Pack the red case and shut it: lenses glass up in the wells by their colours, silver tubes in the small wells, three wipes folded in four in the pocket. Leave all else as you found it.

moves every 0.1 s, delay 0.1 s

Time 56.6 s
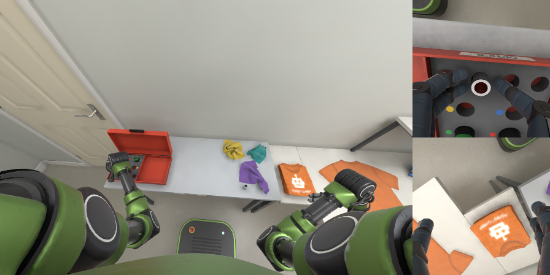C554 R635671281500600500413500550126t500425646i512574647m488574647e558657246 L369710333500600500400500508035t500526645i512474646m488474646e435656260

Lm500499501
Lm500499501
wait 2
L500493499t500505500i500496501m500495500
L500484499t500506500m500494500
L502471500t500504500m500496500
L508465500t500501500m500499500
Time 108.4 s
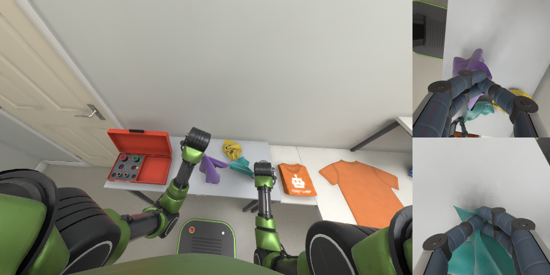C554 R575707330499600501435500424000t500494646i512505647m488506646e550657231 L488657341501600500493500600000t500504645i512498646m488495647e452655267

R526501490499503498500 L484498501
R526502490 L484498501501498501500
R520500493499502499500 L488499500t500480487m500518490
R516498494500502499500 L491501499
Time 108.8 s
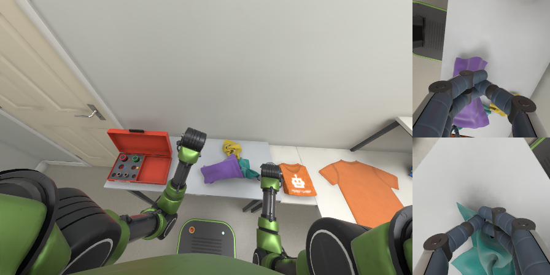C554 R584708327500600500433500425000t500495645i512505648m488506647e549657231 L483656342500600500491500600000t500500643i512499645m488499646e451655266

R512498495 L493501499
R509498496500501500500 L495500499t500499500i500501500m500501499
Lt500499500
Lt500499499
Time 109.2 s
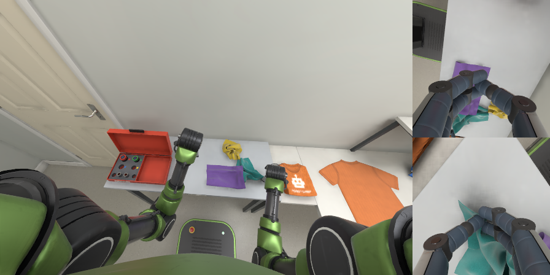C554 R588707325500600500432500427000t500495645i512505648m488506647e548657231 L480657342500600500490500600000t500502644i512498646m488497646e450656265

Lt500499499i500502499m500503499
Lt500497498i500503498m500504498
Lt500492496i500507497m500508497
Lt500490495i500508496m500509496
Lt500489495i500509496m500509496
Lt500493497i500506498m500506497
Lt500495497i500505498m500505497
Lt500498499i500502499m500503499
Lm500503498
Lt500493497i500506497m500506497
Li500506497
Lt500492496m500507497
Lt500493496m500506497
Lt500494497
Lt500493496i500506497m500507497
Lt500492496i500507497
Lm500508497
Lm500508496
Lt500494497i500506497m500506497
Li500505497
L502502499t500499499i500501499m500501499
L508506499t500517503i500483503m500484502
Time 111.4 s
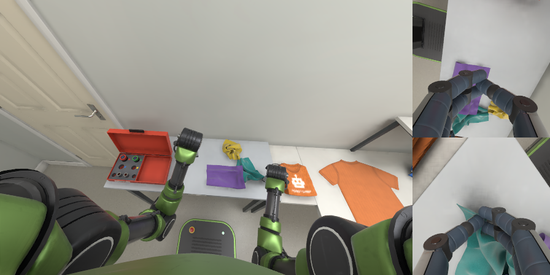C554 R588707325500600500432500427000t500495645i512505648m488506647e548657231 L480657342500600500490500600000t500502644i512498646m488498646e450656265

L515511498500501500500t500536503i500466502m500466502
L523517498500502500500t500540502i500461501m500462501
L529521497500503500500t500528499i500471499m500472499
L534525497500504500500m500485498
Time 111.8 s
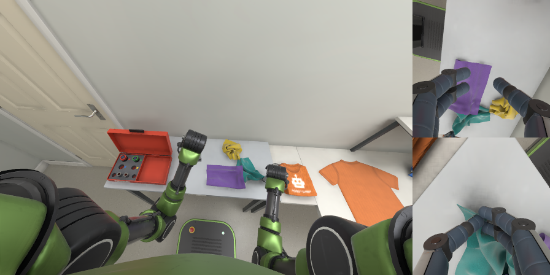C554 R588707325500600500432500427000t500495645i512505648m488506647e548657231 L486661342500600500492500600054t500537647i512466648m488466648e451656264

L537527497500504500500i500494499
L538528497500504500500
L538528497500504499500
L538528497500504499500
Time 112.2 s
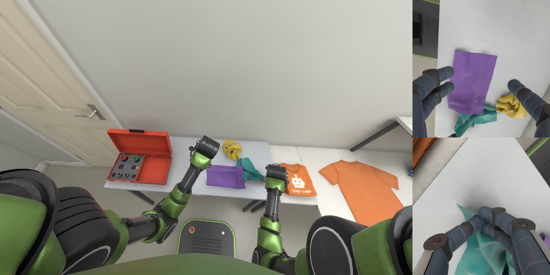C554 R588707325500600500432500427000t500495645i512505648m488506647e548657231 L500671341499600500497500600072t500545646i512456647m488456647e453656264

L538528498501504499500
L537528498501504499500
L537528497500504499500
L538528497500504499500
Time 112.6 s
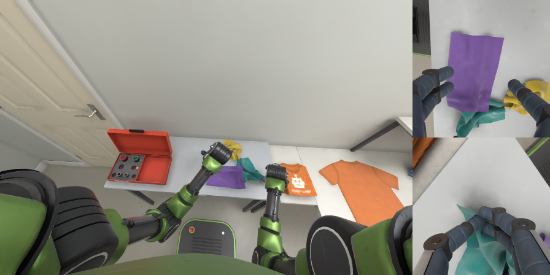C554 R588707325500600500432500427000t500495645i512505648m488506647e548657231 L514682340500600500502500600072t500545646i512456647m488456647e457655265

L536526497500503500500
L532524497500503500500
L525519498
L518514498501502499500
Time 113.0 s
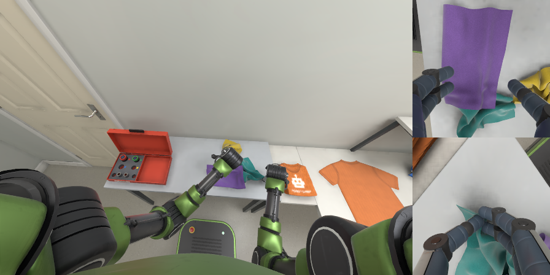C554 R588707325500600500432500427000t500495645i512505648m488506647e548657231 L526691340499600500506500600072t500545646i512456647m488456647e462653268

L511508499
hold
hold
hold
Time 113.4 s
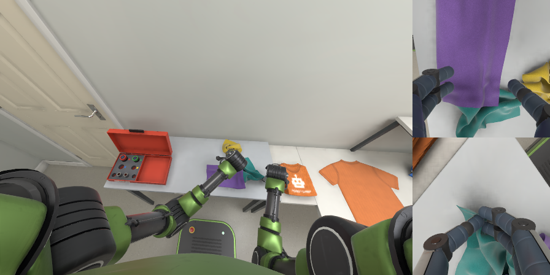C554 R595708322500600500432500426000t500495645i512505648m488506647e555657227 L537695336500600500507500600072t500545646i512456647m488456647e470653264

hold
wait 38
L501515498
L502531497
L502542496
